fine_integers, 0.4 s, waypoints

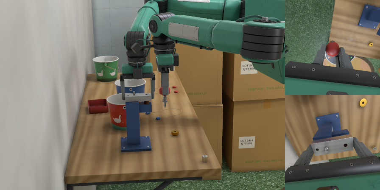R 603 -85 201, 0 0 -100, -98 18 0, 98. L 562 142 292, -1 0 -100, -18 -98 0, 34. Base. Camera 942 1497 734, -21 -93 -31, -97 23 -3
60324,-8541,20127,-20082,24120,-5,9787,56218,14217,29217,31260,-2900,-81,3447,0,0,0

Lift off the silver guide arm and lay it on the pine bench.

60088,-8719,24821,-20068,24124,-8,8760,56216,14200,29231,31254,-2900,-79,2449,4,-9,0
